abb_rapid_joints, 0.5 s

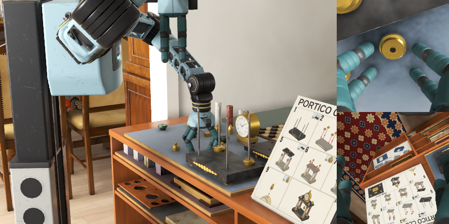R joints 128 73 -85 136 130 -109 -19, 268 -231 424, 0 0 -100, 0 100 0, 112, tips 19 -66 131, 19 66 131, -19 66 131, -19 -66 131. L joints 67 68 -106 117 -118 63 -111, 349 271 29, 0 0 -100, -98 -20 0, 45, tips 18 31 132, 19 -31 131, -19 -30 131, -19 31 131. Torso joints 752. Base. Camera 276 -1463 603, -2 97 -25, 100 1 -2
T_ROB_R: MoveAbsJ [128.0,72.9,-84.6,136.3,129.6,-109.0,-19.2], vmax, fine, tool0;
T_ROB_R: g_MoveTo 111.7;
T_ROB_R: Set_thumb [18.6,-65.9,131.1];
T_ROB_R: Set_index [18.6,65.7,131.2];
T_ROB_R: Set_middle [-18.6,65.7,131.2];
T_ROB_R: Set_ring [-18.6,-65.7,131.2];
T_ROB_L: MoveAbsJ [67.0,67.6,-106.0,117.3,-117.5,62.5,-110.8], vmax, fine, tool0;
T_ROB_L: g_MoveTo 45.2;
T_ROB_L: Set_thumb [18.3,30.8,131.5];
T_ROB_L: Set_index [18.6,-30.6,131.0];
T_ROB_L: Set_middle [-18.6,-30.3,131.2];
T_ROB_L: Set_ring [-18.6,30.8,130.9];
Set_torso [752.1];
Set_base [0.0,0.0,0.0];

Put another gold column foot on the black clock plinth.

T_ROB_L: g_MoveTo 12.2;
T_ROB_L: Set_thumb [18.3,21.0,130.6];
T_ROB_L: Set_index [18.6,-23.7,131.2];
T_ROB_L: Set_middle [-18.6,-16.7,131.2];
T_ROB_L: Set_ring [-18.6,17.2,131.0];
Set_base [-0.1,-0.1,0.0];
